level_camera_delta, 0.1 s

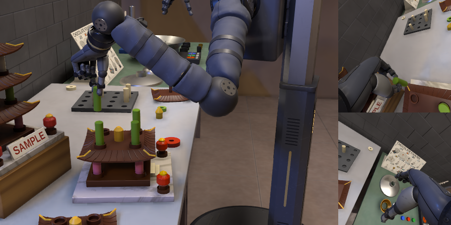R 36 224 1893, 0 100 0, -95 0 32, 96, tips 15 -12 123, 21 106 124, 4 106 125, -13 107 122, -28 104 102. L -188 323 1089, -1 100 1, 60 1 -80, 7, tips 15 -30 125, 16 -59 126, 7 -44 64, -10 -41 58, -22 -42 52. Base. Camera 540, 0 34 94, 100 0 0

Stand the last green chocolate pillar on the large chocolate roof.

R500500500 L515517471500500499493t501491497i501509497m500500500r500500501l501501501 B500500500
